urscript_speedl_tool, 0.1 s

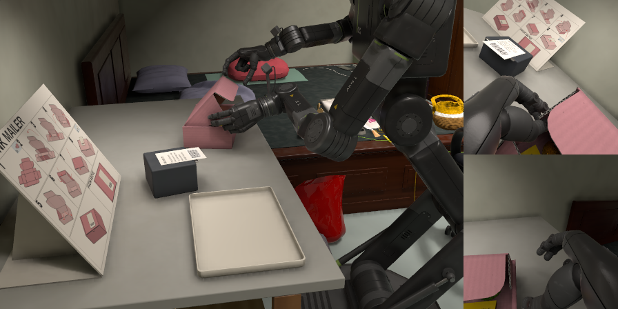R 1 375 1537, -53 78 -34, -79 -30 54, 68, tips 15 5 125, 24 88 125, 6 88 125, -10 40 66, -21 39 60. L -62 440 1292, -84 35 41, 44 0 90, 0, tips 17 -41 125, 25 -56 127, 6 -55 125, -10 -43 56, -22 -42 51. Base. Camera 1333, -1 40 92, 100 3 0

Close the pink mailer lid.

speedl(in_tool([0.040, 0.022, -0.016, 0.05, -0.20, -0.69]), a=5) # right
rq_move(76) # right
set_thumb([0.000, 0.000, 0.000]) # right
set_index([0.000, 0.000, 0.000]) # right
set_middle([0.000, 0.000, 0.000]) # right
set_ring([0.000, 0.000, 0.000]) # right
set_little([0.000, 0.000, 0.000]) # right
speedl(in_tool([0.000, 0.000, 0.000, 0.00, 0.00, 0.00]), a=5) # left
rq_move(255) # left
set_thumb([0.000, 0.000, 0.000]) # left
set_index([0.000, 0.000, 0.000]) # left
set_middle([0.000, 0.000, 0.000]) # left
set_ring([0.000, 0.000, 0.000]) # left
set_little([0.000, 0.000, 0.000]) # left
set_base([0.000, 0.000, 0.00])
